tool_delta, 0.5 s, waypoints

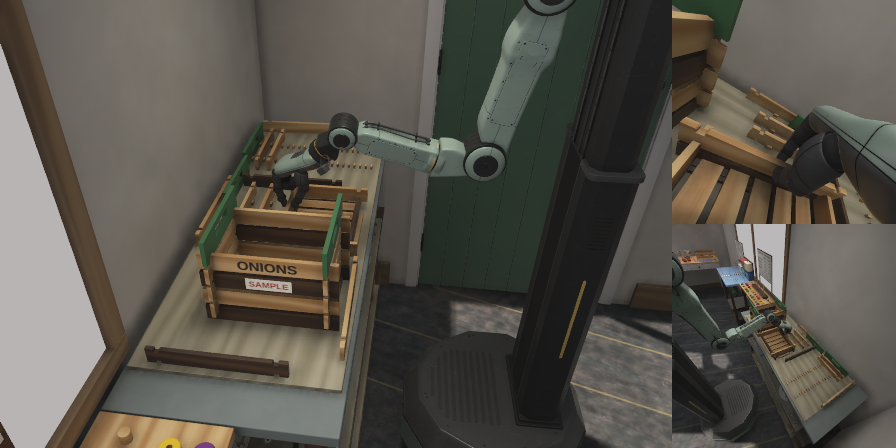R -130 848 1285, -9 100 2, -94 -9 33, 0, tips 19 43 148, 23 68 150, 8 52 79, -13 46 71. Base. Camera 948, 0 58 81, 100 1 0

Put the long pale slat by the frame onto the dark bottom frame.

R500500499500500500505t501495500i500504500m500500501r500500500 B500500500
